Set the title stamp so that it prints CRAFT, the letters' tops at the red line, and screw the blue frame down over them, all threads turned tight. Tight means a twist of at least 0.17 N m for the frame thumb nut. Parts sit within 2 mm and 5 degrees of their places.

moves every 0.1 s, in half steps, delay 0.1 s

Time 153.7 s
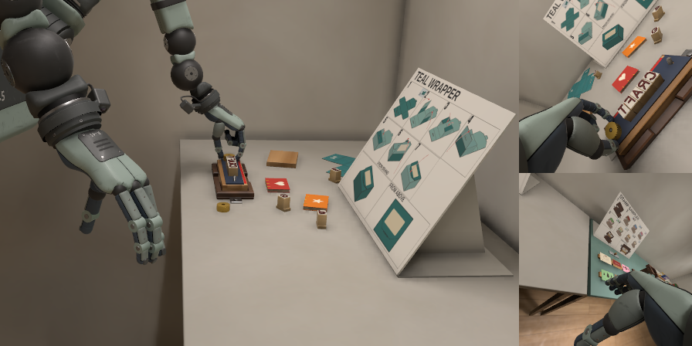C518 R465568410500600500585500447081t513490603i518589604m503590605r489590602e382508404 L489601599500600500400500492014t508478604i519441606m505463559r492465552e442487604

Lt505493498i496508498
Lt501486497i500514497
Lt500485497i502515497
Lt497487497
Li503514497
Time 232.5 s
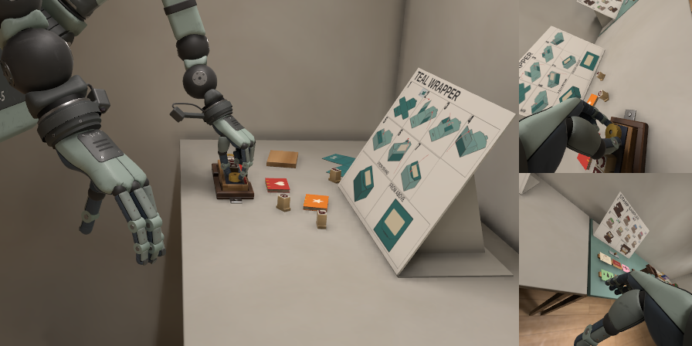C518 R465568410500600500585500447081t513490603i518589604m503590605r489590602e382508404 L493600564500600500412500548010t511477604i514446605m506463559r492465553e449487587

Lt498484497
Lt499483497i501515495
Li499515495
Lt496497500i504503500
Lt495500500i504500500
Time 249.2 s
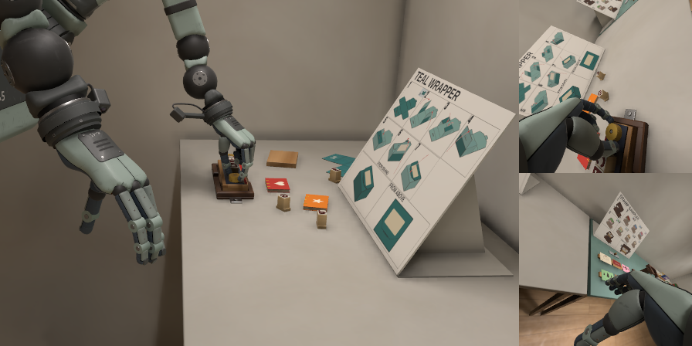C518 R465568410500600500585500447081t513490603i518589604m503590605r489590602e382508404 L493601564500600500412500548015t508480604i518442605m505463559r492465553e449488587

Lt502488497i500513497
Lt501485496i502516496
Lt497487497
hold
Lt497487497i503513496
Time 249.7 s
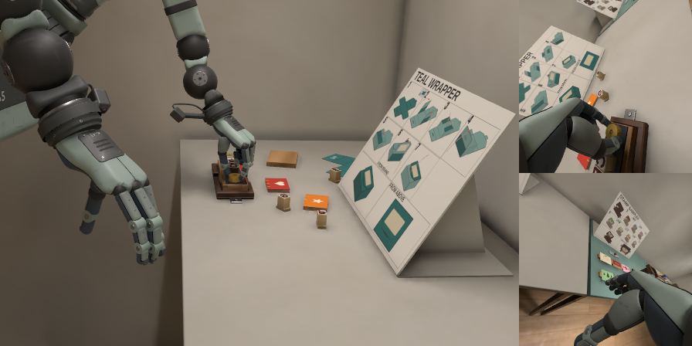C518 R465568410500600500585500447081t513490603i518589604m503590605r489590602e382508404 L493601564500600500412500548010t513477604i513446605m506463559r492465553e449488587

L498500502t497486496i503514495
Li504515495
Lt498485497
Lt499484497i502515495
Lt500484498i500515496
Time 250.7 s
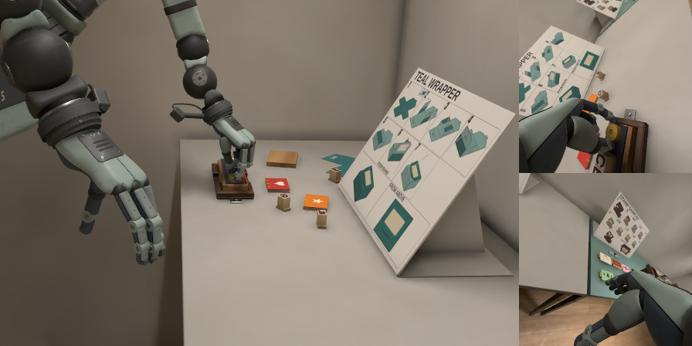C518 R465568410500600500585500447081t513490603i518589604m503590605r489590602e382508404 L493601564500600500412500548005t498473604i526450605m505463559r492465553e449488587

Lt508507500i492493500
Lt514507500i487493500
Lt514505500i488496500
Lt509498499i493502499
Lt504490498i499510498
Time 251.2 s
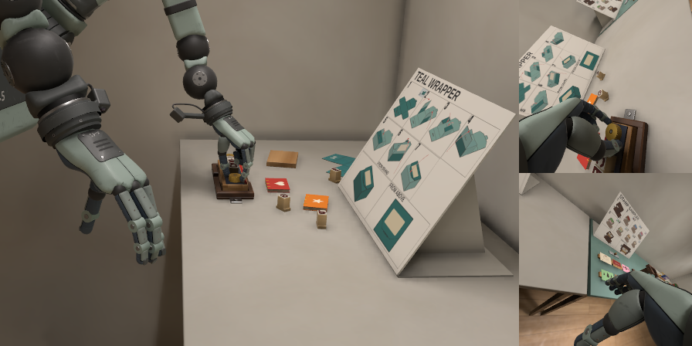C518 R465568410500600500585500447081t513490603i518589604m503590605r489590602e382508404 L493601564500600500412500548016t512481605i514442605m505463559r492465553e449488587

Lt501485497i501515497
Lt497487497i502515496
hold
Lt498487496i503514495
Lt498486496i504514495
Lt497485496
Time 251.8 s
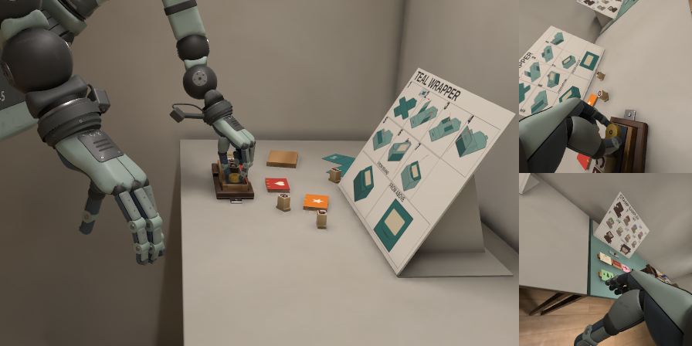C518 R465568410500600500585500447081t513490603i518589604m503590605r489590602e382508404 L493601564500600500412500548010t512477604i513446605m506463559r492465553e449488587

Li503514496
Lt498484497i502515495
Lt500483497i502515495
Li501515495
Lt496497500i504503500
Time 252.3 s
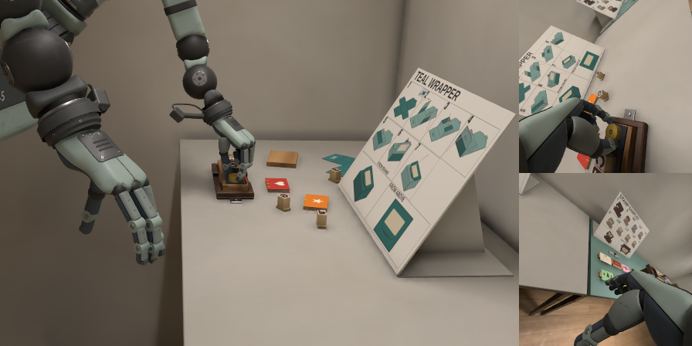C518 R465568410500600500585500447081t513490603i518589604m503590605r489590602e382508404 L493601564500600500412500548007t505475604i521448605m505463559r492465553e449488587

Lt495500500i504500500
Lt495501500i503498500
Lt499503500i501496500
Lt505506500i495494500
Lt512508500i488493500
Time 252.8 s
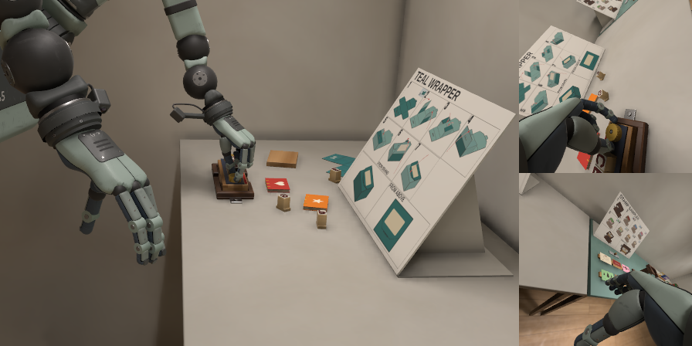C518 R465568410500600500585500447081t513490603i518589604m503590605r489590602e382508404 L493601564500600500412500548006t498474604i527448605m505463559r492465553e449488587

Lt514506500i486495500
Lt511501500i491499500
Lt506493499i497507499
Lt502487497i501514497
Lt501485496i502515496
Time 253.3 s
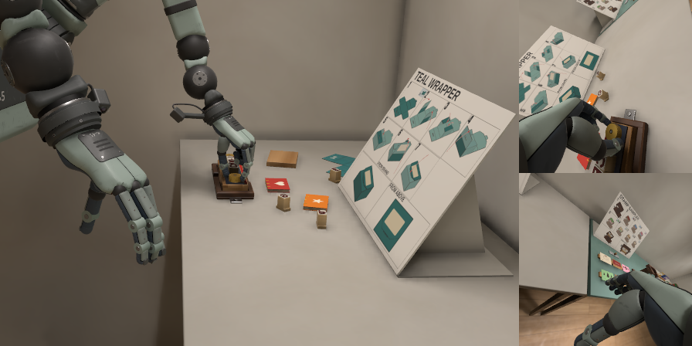C518 R465568410500600500585500447081t513490603i518589604m503590605r489590602e382508404 L493601564500600500412500548014t514479604i513443605m505463559r492465553e449488587

Lt498487497i502514496
Lt497487497
Li503514496
Lt497486496
Lt497485496i503515495
Lt498484497i503515495
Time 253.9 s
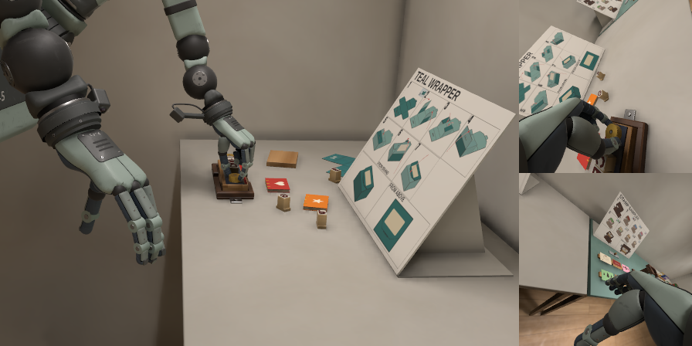C518 R465568410500600500585500447081t513490603i518589604m503590605r489590602e382508404 L493601564500600500412500548010t510477604i516446605m505463559r492465553e449488587

Lt499483497i502515495
Li500515495
Lt502484497i498515495
Lt496498500i504502500
Lt494501500i505499500
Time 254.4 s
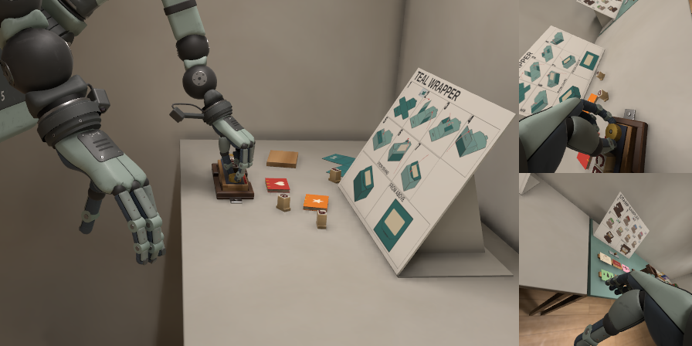C518 R465568410500600500585500447081t513490603i518589604m503590605r489590602e382508404 L493601564500600500412500548005t503474604i523450605m505463559r492465553e449488587

Lt496502500i503497500
Lt502505500i498494500
Lt510507500i491493500
Lt514506500i486494500
Lt513503499i489497500
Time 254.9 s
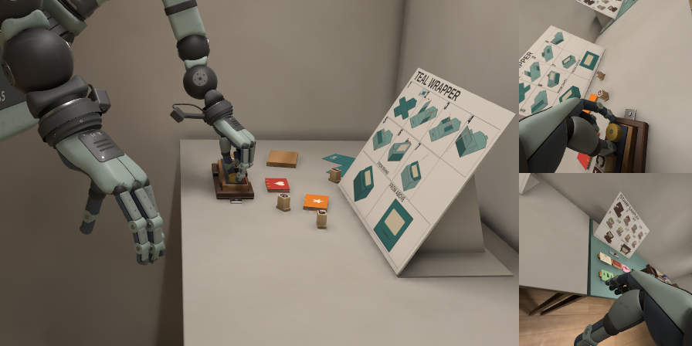C518 R465568410500600500585500447081t513490603i518589604m503590605r489590602e382508404 L493601564500600500412500548011t502478605i524445605m505463559r492465553e449488587

Lt508497499i494504499
Lt503489498i499511498
Lt501485497i502515497
Lt497486497i502515496
hold
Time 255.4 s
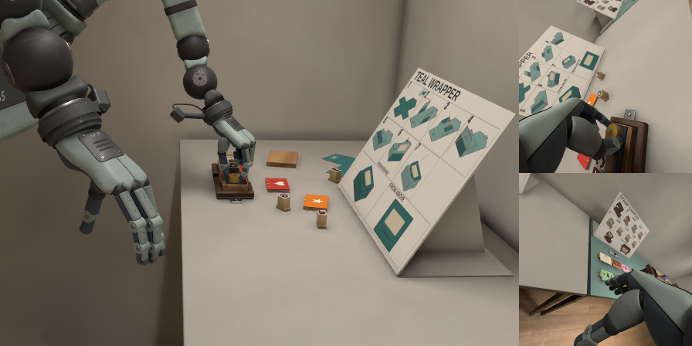C518 R465568410500600500585500447081t513490603i518589604m503590605r489590602e382508404 L493601564500600500412500548011t514478604i513445605m506463559r492465553e449488587

Li503514495
Lt497486496
Lt497485496i504515495
Lt497484496i503515495
Lt498483497i502515495
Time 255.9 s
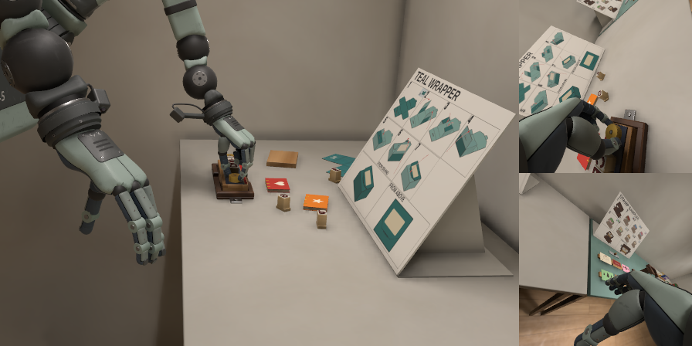C518 R465568410500600500585500447081t513490603i518589604m503590605r489590602e382508404 L493601564500600500412500548010t510477604i516446605m505463559r492465553e449488587

Lt499483497i501515495
Lt500483497i499515495
Lt502488498i499511497
Lt497493499i500505499
Lt492499499i503499500
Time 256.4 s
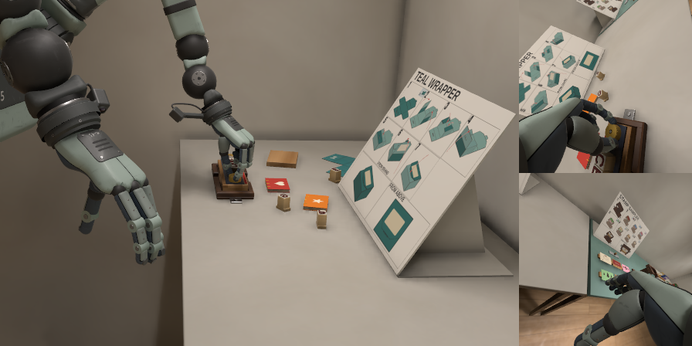C518 R464568410500600500585500447081t513490603i518589604m503590605r489590602e382508404 L493600564500600500412500548005t506475605i524451605m505463559r492465553e449487587

Lt492500499i504497500
Lt497502499i500495500
Lt506506500i494493500
Lt512507500i488493500
Lt512505500i488495500
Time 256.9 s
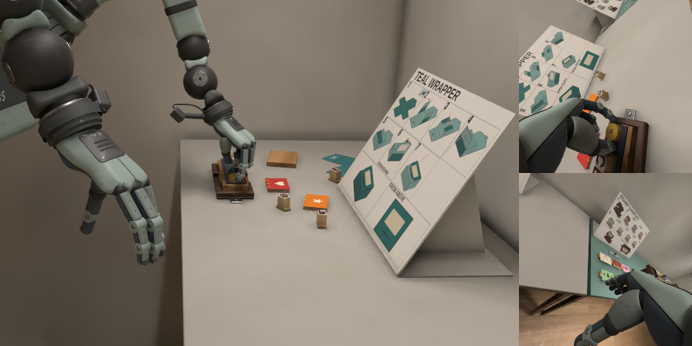C518 R465568410500600500585500447081t513490603i518589604m503590605r489590602e382508404 L493601564500600500412500548010t501477604i525446605m505463559r492465553e449488587

Lt499499500i500500501m500500501
Lt503500500i497499500m500501503r500501502
Lt503500500i497499500m500501504r500501503
hold
L498496502t502504500i498496500m500500501
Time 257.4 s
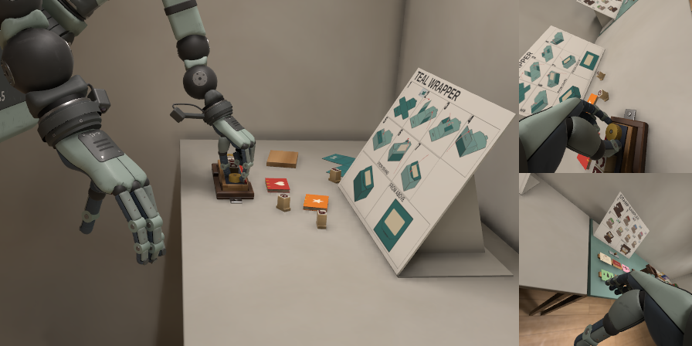C518 R465568410500600500585500447081t513490603i518589604m503590605r489590602e382508404 L493601564500600500412500548015t511480605i515441605m505463561r492466554e449488587

L498490502t500505500i499496500
L498484502500496500500t500504500
L498480500500488500500i500498500
L498480500500474500500
L498486500500458500500
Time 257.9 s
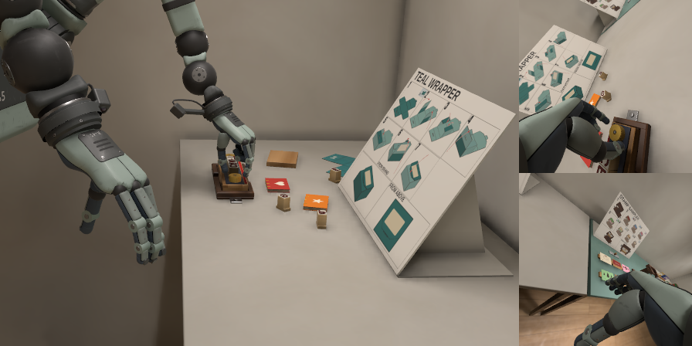C518 R465568410500600500585500447081t513490603i518589604m503590605r489590602e382508404 L493598564500600500411500545022t512485605i512437605m506463562r492466556e447485586

L498492500500444500500
L498494500500436500500
L498494500500432500500
L498494502500430500500
L498496502500428500500
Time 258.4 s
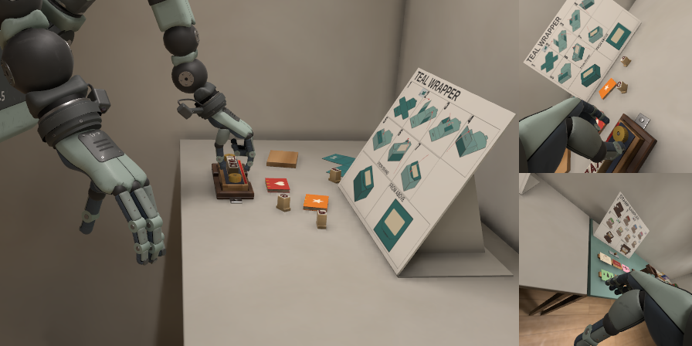C518 R465568410500600500585500447081t513490603i518589604m503590605r489590602e382508404 L493596564500600500400500498022t512485605i513436605m506463562r492466556e444482567

L498496502500428500500
L498496502500432500500e500514462
L500496502500440500500
L498498504500456500500
L498500504500472500500
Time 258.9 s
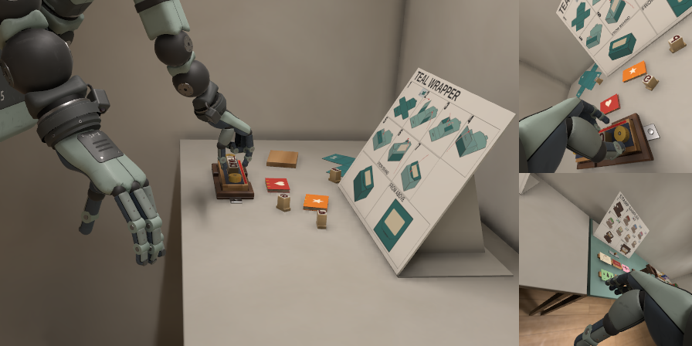C518 R465568410500600500585500447081t513490603i518589604m503590605r489590602e382508404 L493595563500600500419500441022t512485605i513436605m506463562r492466556e442484552

L498498502500486500500
L498498500500494500500
hold
hold
hold
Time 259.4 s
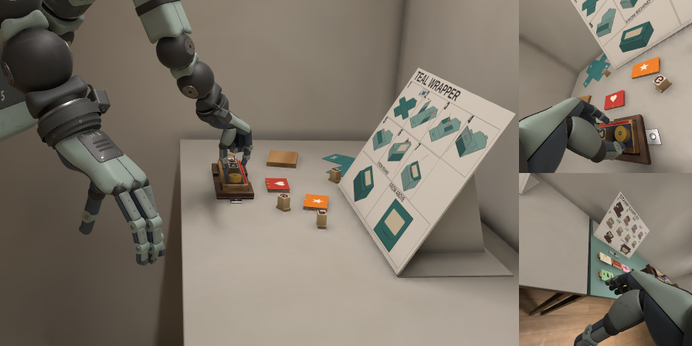C518 R465568410500600500585500447081t513490603i518589604m503590605r489590602e382508404 L493595564500600500428500431022t512485605i513436605m506463562r492466556e442485550

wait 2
Lt500503501i501496501m499500504
Lt500511501i502488501m499497518
Lt500519500i504480500m499479536
Lt500521498i506481498m500459537
Lt500516498i505486498m501451524
Lm501468507
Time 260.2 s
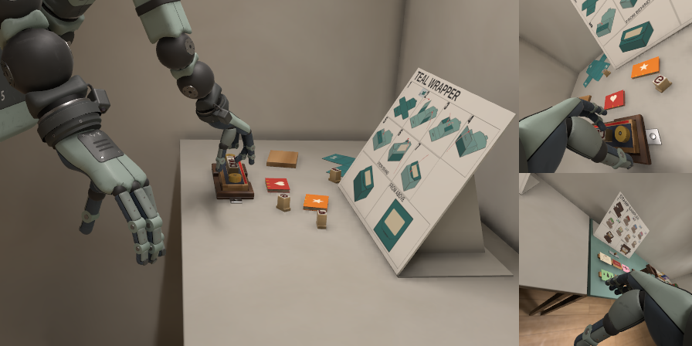C518 R465568410500600500585500447081t513490603i518589604m503590605r489590602e382508404 L493595564500600500428500431066t512505605i518415605m504437602r492466556e442485550

Lm501482500
Li501499500
hold
hold
hold
Lt500493501i500502501m500502500
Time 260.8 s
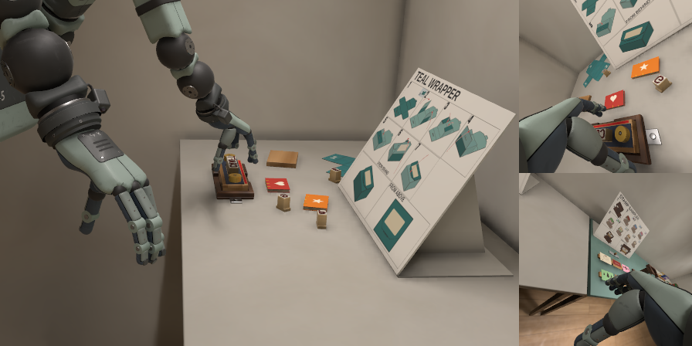C518 R465568410500600500585500447081t513490603i518589604m503590605r489590602e382508404 L493595564500600500428500431081t512510603i520410604m505410605r492466556e442485550

L500502502t500490501i500506501m500506500
L500504502t500488501i500509501m500509500
L498506502t500488500i500510500m500511500
L498506502t500488500i500510500m500511500
L498506502t500488500i500510500m500511500
L498506502498500498500t500492500i500510500m500511500
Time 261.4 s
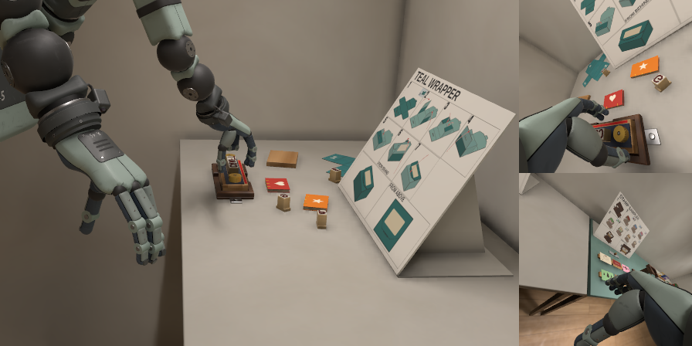C518 R465568410500600500585500447081t513490603i518589604m503590605r489590602e382508404 L493596564500600500428500431058t512494604i520423605m505423605r492466556e442486550

L498506502t500493500i500511500m500511500
L498506502i500501500m500501500
L498508502t501491499i500501500m500501500r500500498
L498508502t500499500i500502500m500502500r499500500
L498508502i500502500m500502500r499500500
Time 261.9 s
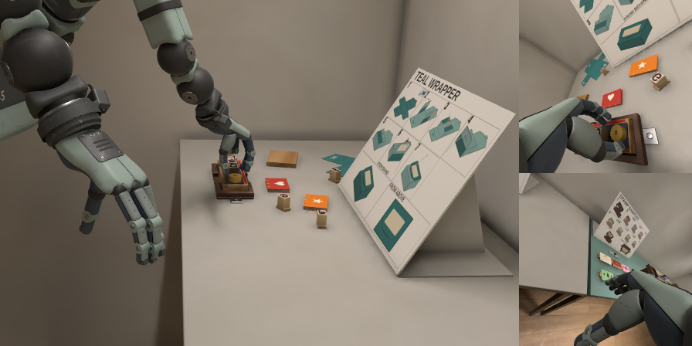C518 R465568410500600500585500447081t513490603i518589604m503590605r489590602e382508404 L493598564500600499428500431038t513483604i520433605m505433605r492466555e444487550

L500508502t500495499i500506499m500505499r500500499
L500506502t500501500i500502500m500502500r501500500
L498506502t500498500i500502500
L498506502t500504501m500501501r500500501e509508509
L498506502e514508515
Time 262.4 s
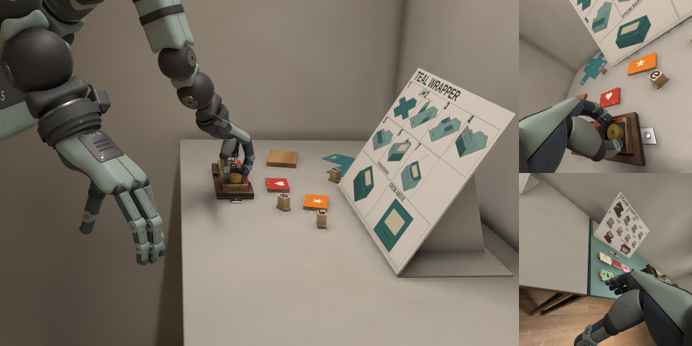C518 R465568410500600500585500447081t513490603i518589604m503590605r489590602e382508404 L493600564500600499428500431031t513481604i520437605m505437605r492466555e445489549

L498504502e514506517
L498504502e511506513
L498506502e509508507
L498504502
R498498502 L498498502m500499500
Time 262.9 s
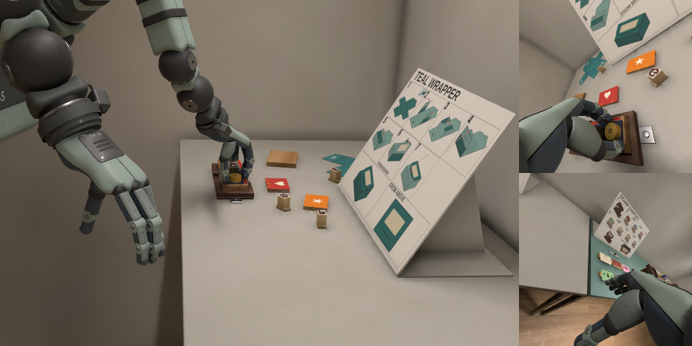C518 R465569410500600500585500447081t513490603i518589604m503590605r489590602e382508404 L493602564500600499428500431033t513483605i520438605m505438605r491466555e447490553

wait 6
L498498502
hold
hold
L500498500
hold
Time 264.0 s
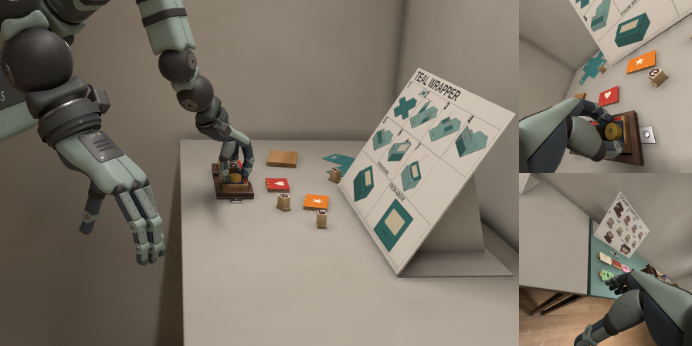C518 R465569410500600500585500447081t513490603i518589604m503590605r489590602e382508404 L493601564500600499428500431033t513483605i520438605m505438605r491466555e447490553

hold
hold
L496500502502498502500t500496500i500503500m500504500
Lt500494500i500505500m500505500
L498500500i500505500m500505500
Lt500495500i500505500m500505500
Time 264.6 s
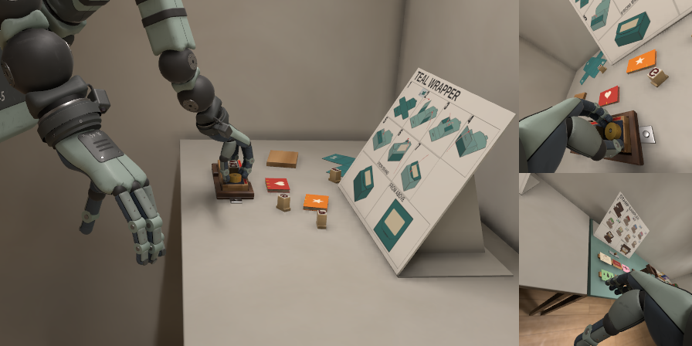C518 R465569410500600500585500447081t513490603i518589604m503590605r489590602e382508404 L493601563500600500428500430028t513481605i520440605m505440605r491466555e447490552

Lt500495500i500505500m500505500
Li500505500m500503500
Lt500500499i500503500m500500499
Lt500492498i499503499m500505498
Lt501485495i499506498m500508497r500500497
hold
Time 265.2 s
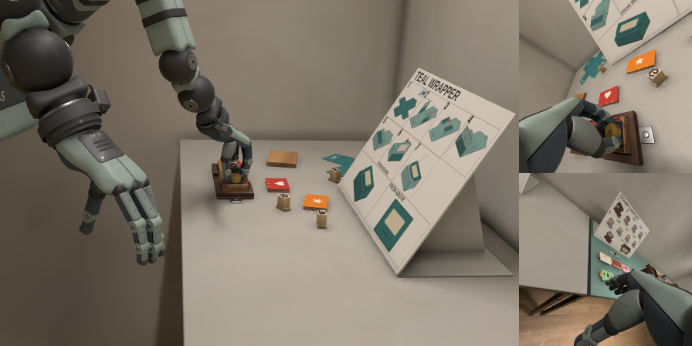C518 R465569410500600500585500447081t513490603i518589604m503590605r489590602e382508404 L493601563500600500428500430018t513476604i520446605m505445605r491466555e447490552

L498498502500502500500i499506498
L498498502500516500500r500500498
L498498504500530498500m499508497r500500498
L498498504498538498500r500500498
L498498504498540500500
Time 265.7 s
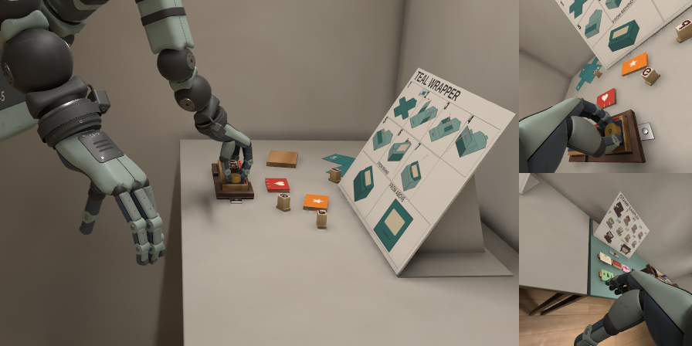C518 R465569410500600500585500447081t513490603i518589604m503590605r489590602e382508404 L493601563500600501419500441017t515475604i520446605m505446605r491466551e447489553

L498498502500538500500t498485496i499507498r500500498
L498498502500536498500t497483495i499508498
L498498502500528498500t496481493i499509497m500507497r500499498
L498498502500520500500i499510497m501508497r500499498
L498500502500514500500t495481493
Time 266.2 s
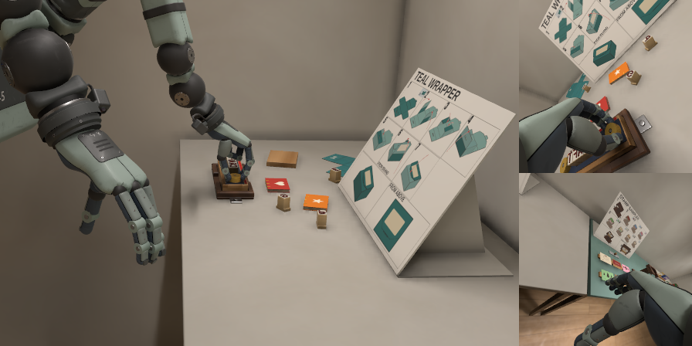C518 R465568410500600500585500447081t513490603i518589604m503590605r489590602e382508404 L493601564500600500405501467016t517474604i519445605m504446605r491466549e448487560

L498500502500494500500t494482493r500499499
hold
hold
hold
hold
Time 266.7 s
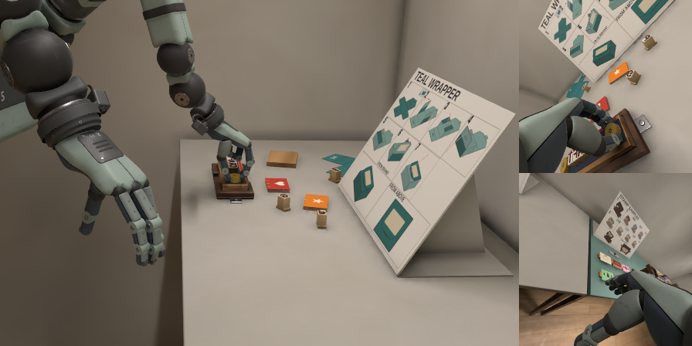C518 R465569410500600500585500447081t513490603i518589604m503590605r489590602e382508404 L493601564500600501406500466016t516475604i520446605m505446605r491464547e448487560

Lt496489497i499505499m500505499
Lt500499500i500501500m500501500
Lt500501500i500499500m500499500
hold
Lt499500500i500499500m500499500
Lt499501500i500499500m500499500
Lt499504500i500495500m500495500
Lt497508499i500494499m500492499r500501504
Li500495500m500494500r500502505
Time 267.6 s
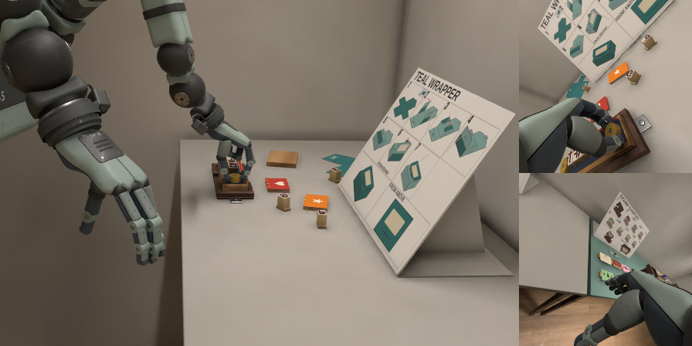C518 R465569410500600500585500447081t513490603i518589604m503590605r489590602e382508404 L493601564500600501406500466022t516478605i520443606m505443606r491464547e448487560

Lt497504500m500497500r500502505
Lr500501505
Lm500501500
L500498502t500499500
L500494502t500499500
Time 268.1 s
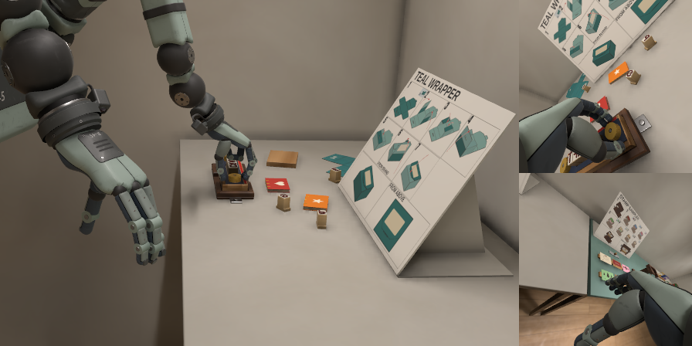C518 R465569410500600500585500447081t513490603i518589604m503590605r489590602e382508404 L493601564500600500406500466034t513484605i520438605m505437605r492467554e448487560

L498494502498490498500
L498496500498468500500
L500498500498450500500
L502500500500442500500
L500504500500452500500
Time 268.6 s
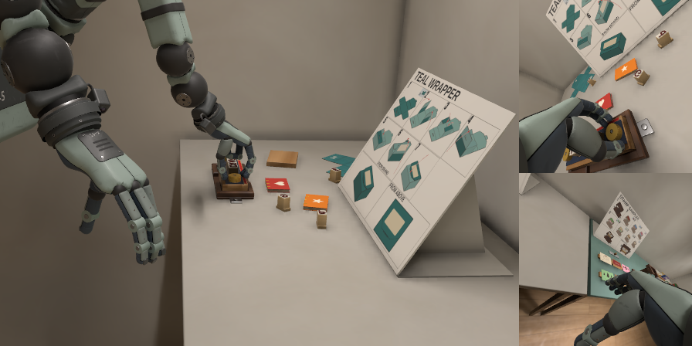C518 R465568410500600500585500447081t513490603i518589604m503590605r489590602e382508404 L493600563500600499414500448033t513483604i520438606m505438605r491467555e447488556

L498502502500474500500
hold
hold
L498500502
hold
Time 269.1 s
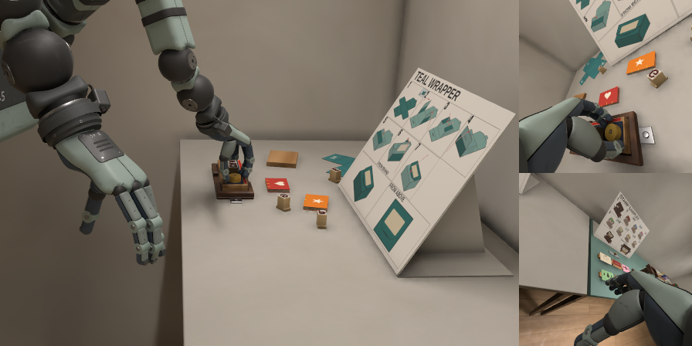C518 R465568410500600500585500447081t513490603i518589604m503590605r489590602e382508404 L493601563500600499428500431033t513483604i520438606m505438605r491467555e447490552

hold
hold
L496500502t500499500i500502500m500502500
Lt500495500i500505500m500505500
Li500506500m500505500
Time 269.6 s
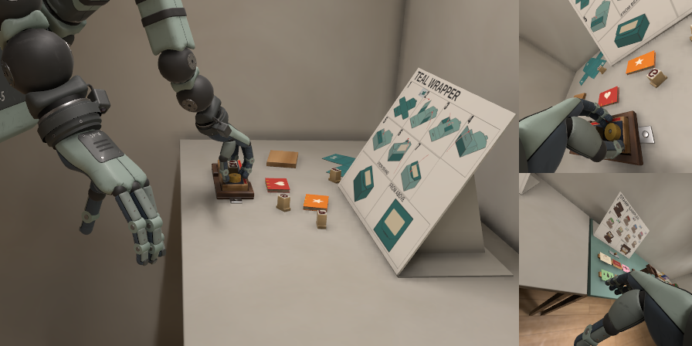C518 R465569410500600500585500447081t513490603i518589604m503590605r489590602e382508404 L493601563500600499428500431032t513483604i520439606m505439605r491467555e447490552

Lt500495500i500506500m500505500
Lt500496500i500506500m500505500
Lt500496500i500506500m500501500
Lt499496500i500501500
Lt500496499i499504499m500504499
Lt501485495i498509497m499510496r500499498
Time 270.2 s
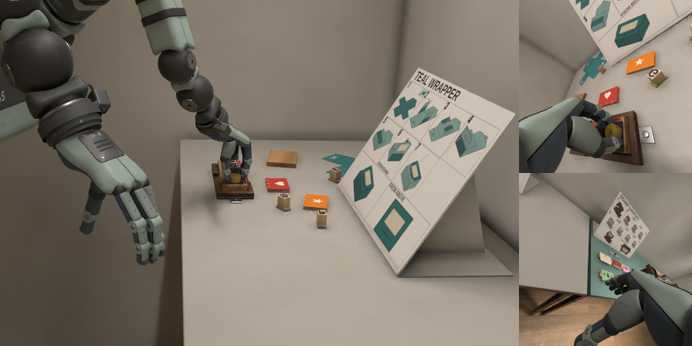C518 R465569410500600500585500447081t513490603i518589604m503590605r489590602e382508404 L493601563500600499428500431020t513477605i520445606m505443606r491467555e447490552

Lt503476491i498514495m499515494r500500497
L498500502500502500500t503474489i498515494m499515493
L496498502500514500500t503474489i498515494m500515493r500500498
L496498502500526500500r500500498
L496500502500530500500m500515494r500500498
L498500502500532500500i497514495r500500498
